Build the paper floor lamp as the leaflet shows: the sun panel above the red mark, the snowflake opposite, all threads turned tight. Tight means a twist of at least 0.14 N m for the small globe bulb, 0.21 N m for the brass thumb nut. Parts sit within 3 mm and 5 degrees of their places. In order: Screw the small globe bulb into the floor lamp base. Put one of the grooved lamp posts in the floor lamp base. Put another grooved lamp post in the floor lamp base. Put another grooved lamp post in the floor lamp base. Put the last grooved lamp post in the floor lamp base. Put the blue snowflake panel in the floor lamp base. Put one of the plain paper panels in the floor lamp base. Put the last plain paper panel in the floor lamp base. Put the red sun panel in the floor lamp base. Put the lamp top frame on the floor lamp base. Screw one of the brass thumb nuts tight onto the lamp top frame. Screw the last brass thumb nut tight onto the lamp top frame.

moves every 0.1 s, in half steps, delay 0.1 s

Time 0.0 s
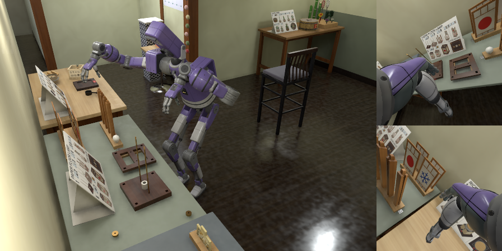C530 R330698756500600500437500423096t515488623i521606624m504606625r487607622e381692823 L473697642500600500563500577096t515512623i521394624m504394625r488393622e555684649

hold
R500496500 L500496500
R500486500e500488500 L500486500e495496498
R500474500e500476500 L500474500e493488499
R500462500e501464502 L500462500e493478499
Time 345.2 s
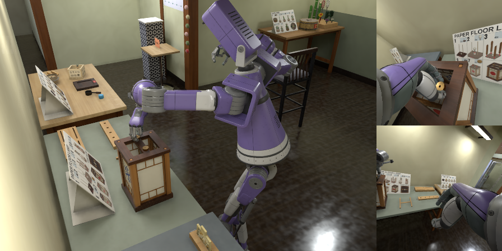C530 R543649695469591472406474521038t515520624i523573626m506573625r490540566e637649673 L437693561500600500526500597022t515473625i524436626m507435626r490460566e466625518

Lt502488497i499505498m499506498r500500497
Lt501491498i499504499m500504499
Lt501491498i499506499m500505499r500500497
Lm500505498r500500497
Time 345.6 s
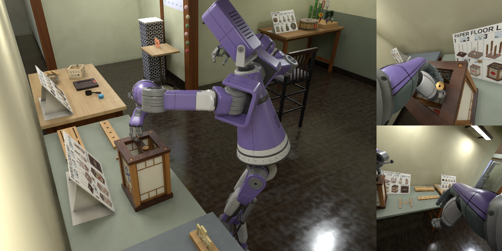C530 R543649695469591472406474521038t515520624i523573626m506573625r490540566e637649673 L437693561500600500526500596021t515471624i524436626m506435625r490460563e466625518

L500500500500504500500t501490497i499506498
L502498499500524500500i499506498m500505498r500500497
L501498497502548499500t501489497e509484469
L499498498503578501500r500499497
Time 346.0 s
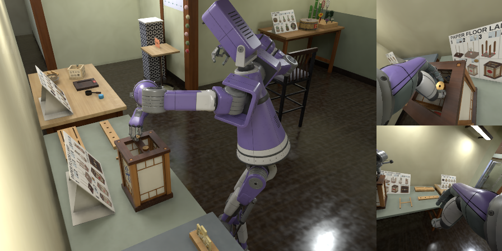C530 R543649695469591472406474521038t515520624i523573626m506573625r490540566e637649673 L437693561500600500543500590020t516471624i524436625m506436625r490460559e467624515

L499498498501602502500i499506498
L500498500500612500500t500487496i499506498m500506498r500499498e532490412
L500500500500614500500t500486496i499507498r500499498
L500500500500614500500t499486496
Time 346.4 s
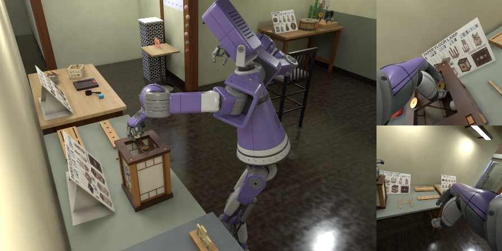C530 R543649695469591472406474521038t515520624i523573626m506573625r490540566e637649673 L437693561500600500591500542020t516471624i523436625m506436625r490459557e471622503

L502498499500612500500r500499499e556512405
L502498499502608499500
L500500500503604501500
L499500498503592501500
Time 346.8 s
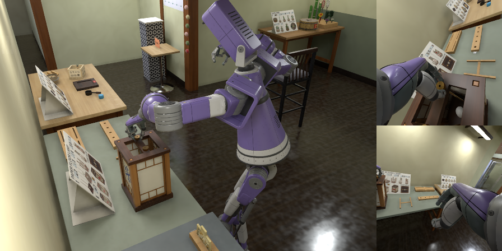C530 R543649695469591472406474521038t515520624i523573626m506573625r490540566e637649673 L437693561500600499589499454019t515470624i524436625m506436625r490457556e484625481

L499498498502578499500e519498479
L499500498502570499500
L499500498502570499500e501512497
L498498501500568500500e495526503
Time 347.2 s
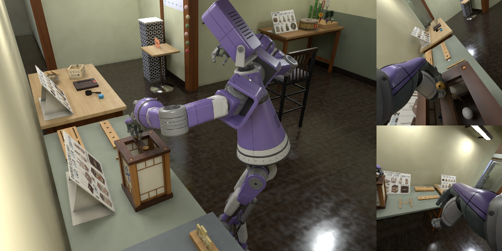C530 R543649695469591472406474521038t515520624i523573626m506573625r490540566e637649673 L437693561500600500557500418019t515470624i524436625m506436625r490457556e486625478

L498498501500570500500e487532511
L498498501502570499500t499492498i499505499m500505499
L500500500502566499500t500498500i500501500m500501500
L500498500500546500500t500501500i500499500m500499500
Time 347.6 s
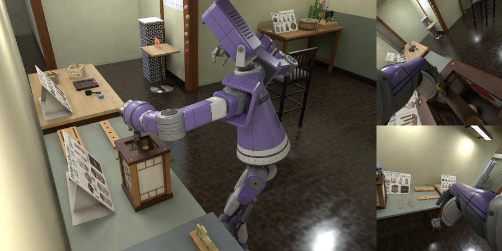C530 R543649695469591472406474521038t515520624i523573626m506573625r490540566e637649673 L437693561500600500504500400020t515471624i524436626m506435626r490457556e482631482

L500498500500502500500t500501500i500498500m500498500
L500500500500460500500t500501500i500498500m500498500
L500500500500436500500t500502500i500497500m500497500
L500500500500426500500t500503500i500497500m500497500
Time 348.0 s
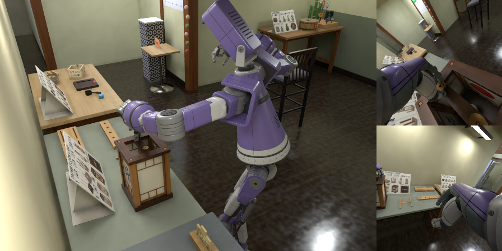C530 R543649695469591472406474521038t515520624i523573626m506573625r490540566e637649673 L437693561500600500516500401024t516473624i524434626m506433626r490457556e483631481

L500500500500424500500
L501500502500426500500i500498500r500501502
L500500500500426500500r500501505
L500498500500420500500m501499500r500503506
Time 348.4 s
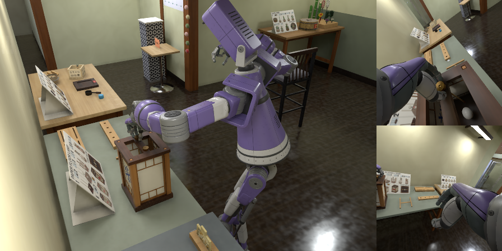C530 R543649695469591472406474521038t515520624i523573626m506573625r490540566e637649673 L437693561500600500570499429030t515476624i524431626m506431626r490458558e487631477

L498500501500410500500r500502506
L498500501500404500500r500501505
L499500503500394500500r500500504
L498500501498388501500
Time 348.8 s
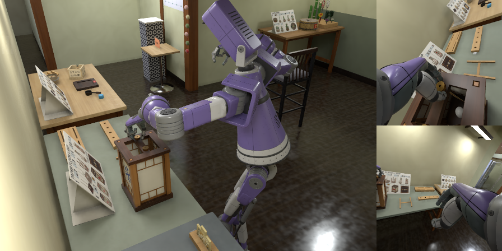C530 R543649695469591472406474521038t515520624i523573626m506573625r490540566e637649673 L437693561501600501598499482030t515476624i524430626m507430626r490460564e482631482

L498500501498388501500e442500594
L500500500497386499500
L502502499497386499500e459500597
L503502501497388499500t500498500i500503500m500503500e468476597
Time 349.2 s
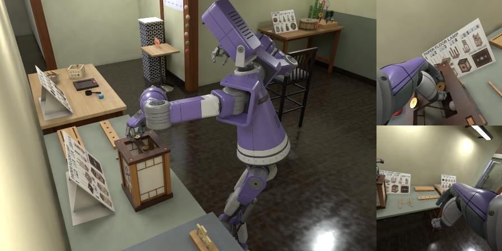C530 R543649695469591472406474521038t515520624i523573626m506573625r490540566e637649674 L437693561500600501579499562031t515476624i524430626m507430626r490460566e471632500

L503500501496408497500t500495500i500506500m500506500e479456580
L503500501498430496500e487456560
L500498500499462498500t499498500i500506500m500506500
L499498498500486500500t500501500m500506500
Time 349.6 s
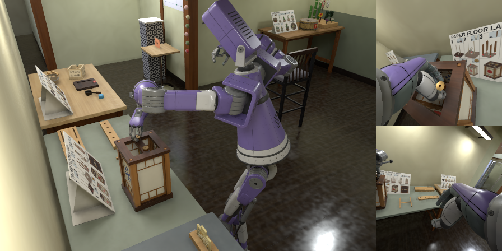C530 R543649695469591472406474521038t515520624i523573626m506573625r490540566e637649673 L437693561500600500529500596023t515473625i524435626m507435626r490460566e466625517

Lt500496499i499502499m500503499
Lt501489497i499503498m499504497r500499498
Lt502482496i499505498m499505497r500500497
L501500502t502483495
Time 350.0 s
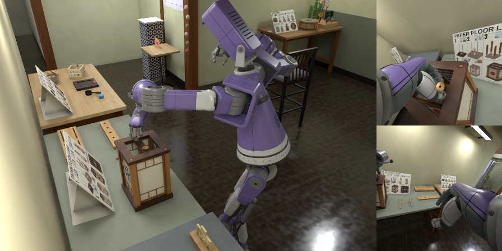C530 R543649695469591472406474521038t515520624i523573626m506573625r490540566e637649673 L437693561500600501526500596021t515473624i524437625m506437625r490460565e466624518

Li499506499m500506498r500500497
Lt501486496i499507498m500507497r500500497
L499500498500502500500
L499500498499522498500r500500497
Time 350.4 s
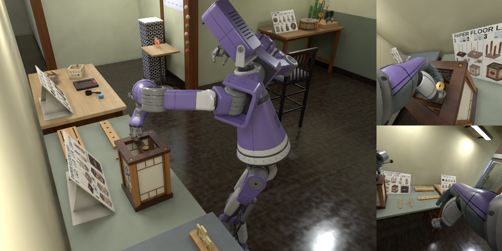C530 R543649695469591472406474521038t515520624i523573626m506573625r490540566e637649673 L437693561500600500527500596020t515472624i524437625m506437625r490460561e466624518

L502498499499546498500e507486479
L502500499500574500500
L499500498500598500500t501485496r500499498
L499500498500610500500e531492413
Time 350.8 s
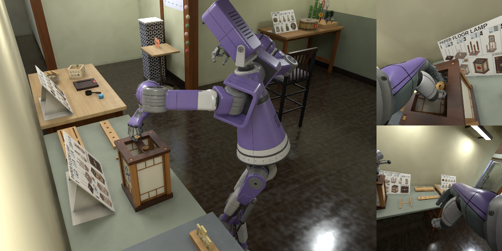C530 R543649695469591472406474521038t515520624i523573626m506573625r490540566e637649673 L437693561500600500571500570020t515472624i524437625m506437625r490460558e469622509

L500500500500614500500
L500500500502614499500m500506498r500499499e549504402
L500500500502614499500
L502500499502608499500
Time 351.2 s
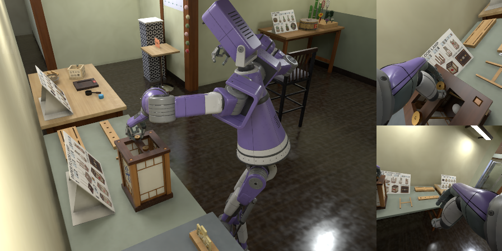C530 R543649695469591472406474521038t515520624i523573626m506573625r490540566e637649673 L437693561501600499600499492020t516472624i524437625m506437625r490458557e478623488

L502500499502602499500t500485496r500499499
L500500500502594499500e535506458
L500500500502578499500
L500500500502570499500
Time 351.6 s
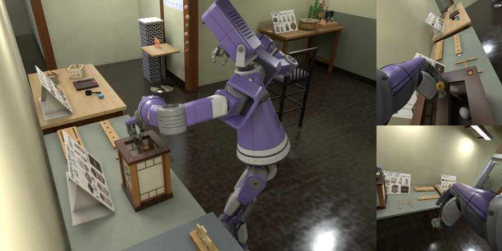C530 R543649695469591472406474521038t515520624i523573626m506573625r490540566e637649673 L437693561500600498577499436020t515471624i524436625m506436626r490457556e485625480

L500500500502568499500
L500500500502568499500e495524503
L500500500502570499500e488538508
L500500500500570500500t500490498i499505499m500505498e483536515
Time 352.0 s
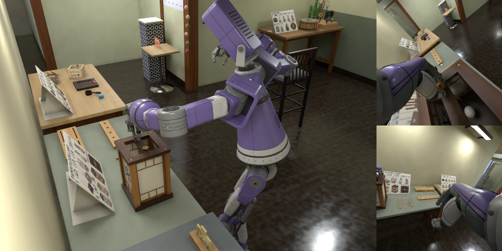C530 R543649695469591472406474521038t515520624i523573626m506573625r490540566e637649673 L437693561500600499536499407020t515471624i524437625m506436626r490457556e485627479

L500500500500566500500t500497500i500501500m500502500
L501500502500550500500t500501500i500499500m500499500
L500500500500508500500t500501500i500499500m500498500
L500500500500464500500t500501500i500498500m500497500
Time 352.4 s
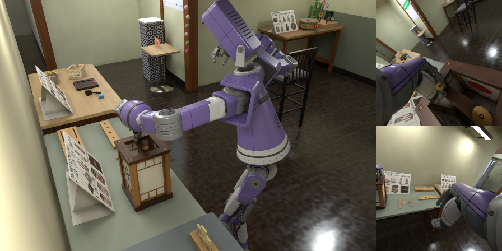C530 R543649695469591472406474521038t515520624i523573626m506573625r490540566e637649673 L437693561500600499496499400023t515474625i524436625m506436626r490457556e481632483

L502500499500438500500t500502500i500497500m500497500
L500500500501428502500t500503500i500496500m500496500
L500500500501426502500
L500500500500424500500r500501502
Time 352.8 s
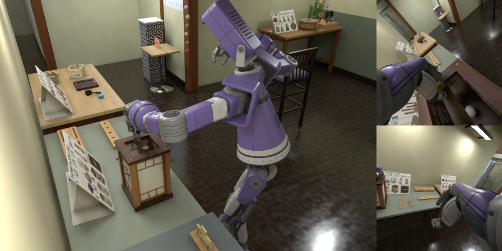C530 R543649695469591472406474521038t515520624i523573626m506573625r490540566e637649673 L437694561500600499547499412030t515476625i524432626m506431626r490457556e486631478

L500498500500422500500i500499500r500501505
L500498500500422500500r500501505
L499500503500412500500r500501505
L498500501498404501500r500501505
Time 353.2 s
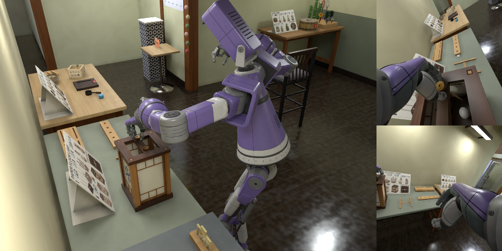C530 R543649695469591472406474521038t515520624i523573626m506573625r490540566e637649673 L437693560501600500584499446031t515477625i524431626m506430626r490458560e486631478

L498500501498396501500r500501505e451492563
L498500501499390503500
L498500501498386501500e442494594
L500504500497386499500
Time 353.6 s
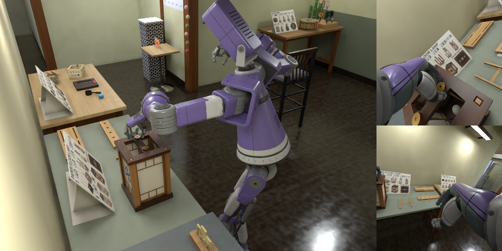C530 R543649695469591472406474521038t515520624i523573626m506573625r490540566e637649673 L437693561500600501598500521031t515477625i524431626m506430626r490460566e477631490

L500500500497384499500e456502600
L503500501497386499500t500497500i500502500m500503500e466478597
L503500501497404499500t500494500i500506500m500506500e477458585
L503498501497430499500t500494500e489456563
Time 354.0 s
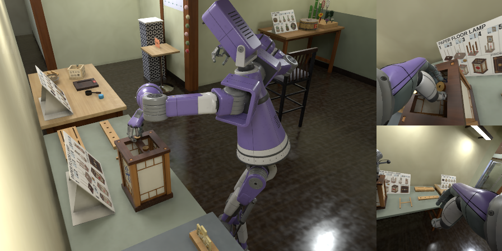C530 R543649695469591472406474521038t515520624i523573626m506573625r490540566e637649673 L437694561500600500544500590027t515474625i524433626m506433626r490460566e467627514

L502496499499458498500t500494500i500506500m500506500
L500500500499482498500t500499499i499502499m500502499e499488516
L500502500t501494498i499504499m500503498
Lt502488496i499505498m500504497r500500497
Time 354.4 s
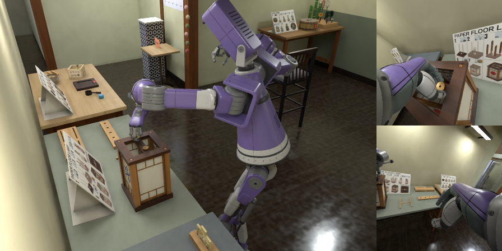C530 R543649695469591472406474521038t515520624i523573626m506573625r490540566e637649673 L437693561500600500526500597022t514473625i524436625m506436626r490460566e466623519

Lt502484496i499507498m500507498
Li499507498m500506498r500500497
Lr500500497
Li499508498
L500500500500502500500r500500497
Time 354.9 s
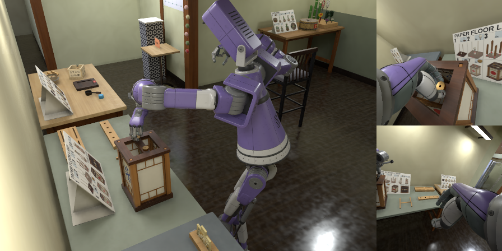C530 R543649695469591472406474521038t515520624i523573626m506573625r490540566e637649673 L437693561500600500526500596019t515471624i524436625m507437625r490460562e466623519

L500500500500520500500
L499500498500544500500r500499497
L499500498502574499500
L499500498502598499500e521486429
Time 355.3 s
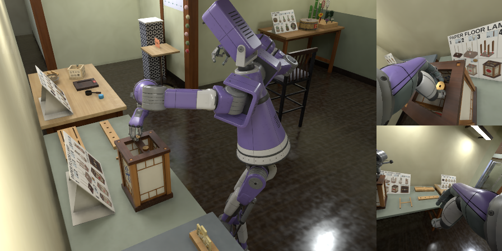C530 R543649695469591472406474521038t515520624i523573626m506573625r490540566e637649673 L437693561500600500541500591019t515471624i524436625m507437625r490459559e467622516

L499500498501610502500r500499498
L500500500501614502500e540496404
L500500500502612499500
L500500500502612499500
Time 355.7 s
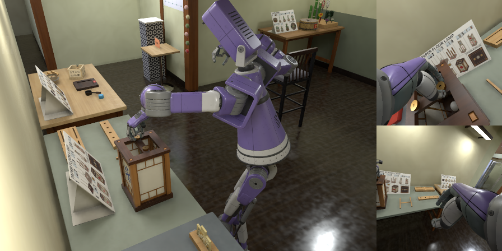C530 R543649695469591472406474521038t515520624i523573626m506573625r490540566e637649673 L437693561500600500593500536019t515471624i524436626m507437625r490458557e473621499

L500500500500608500500
L500500500500604500500
L500502500502592499500
L500502500504582498500
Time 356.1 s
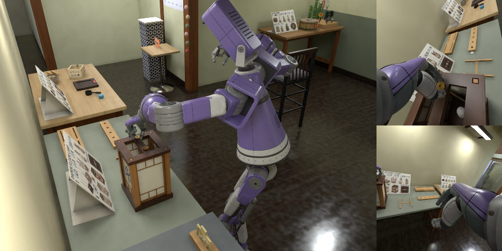C530 R543649695469591472406474521038t515520624i523573626m506573625r490540566e637649673 L437693561500600499591499458019t515471624i525436626m506437625r490458556e483625482

L500500500502574499500
L500500500502570499500
L500502500500570500500e492518506
L500500500500570500500
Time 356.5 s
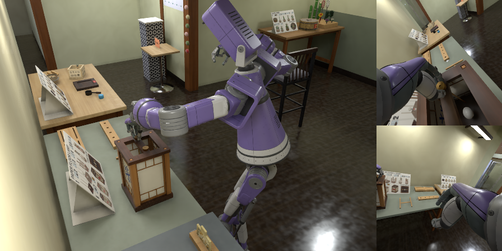C530 R543649695469591472406474521038t515520624i523573626m506573625r490540566e637649673 L437693561501600500552499415019t515471624i525436626m506437625r490458556e486626479

L500500500500570500500t501490497i499506498m500504498r500499500
L501500502502566499500t500497500i500502500m500501500r500499500
L503500501502552499500t500501500i500499500m500499500r500501500
L502500499500506500500t500501500i500498500m500498500r500501500
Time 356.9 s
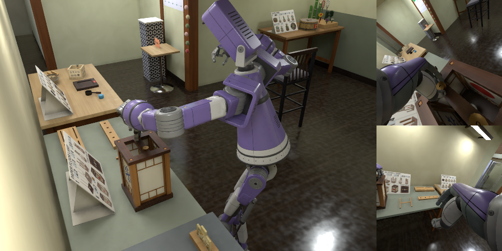C530 R543649695469591472406474521038t515520624i523573626m506573625r490540566e637649673 L437693561501600500500500400021t515472625i525436626m506437625r490457556e481630484

L502500499498464501500t500501500i500498500m500498500
L502500499498440501500t500502500i500497500m500497500
L500500500500430500500t500504500i500495500m500495500r500500502
L500500500501428502500i499496500r500501505
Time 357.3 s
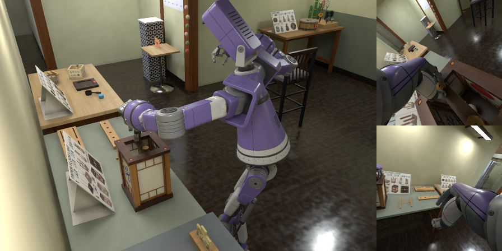C530 R543649695469591472406474521038t515520624i523573626m506573625r490540566e637649673 L437694561500600499521499402025t515473625i525433626m506434625r490458556e484629480

L500500500500426500500t500502500i499498500r500501505
L501498502500426500500r500501506
L498500501501424502500r500501505
L498500501501416502500
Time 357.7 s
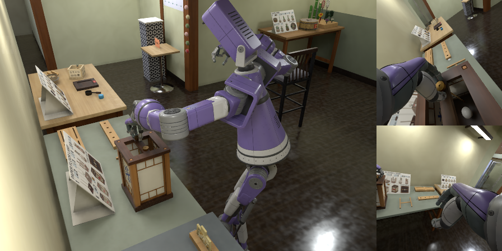C530 R543649695469591472406474521038t515520624i523573626m506573625r490540566e637649673 L437694561501600499568499426032t515477625i524430626m506430625r490459562e486628478

L498500501500406500500r500500502
L498498501500396500500r500500501
L498500501500390500500
L498500501498386501500e442490594
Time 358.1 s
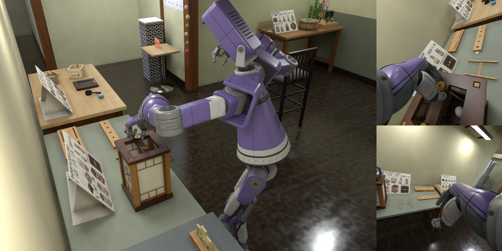C530 R543649695469591472406474521038t515520624i523573626m506573625r490540566e637649673 L437693561501600500599499486032t515477625i524430626m506430625r490460565e480629485

L500500500497384499500
L501500502497384499500
L503504501497386499500t500498500i500502500m500501500e464500594
L503502501497402499500t500494500i500506500m500505500e477474583
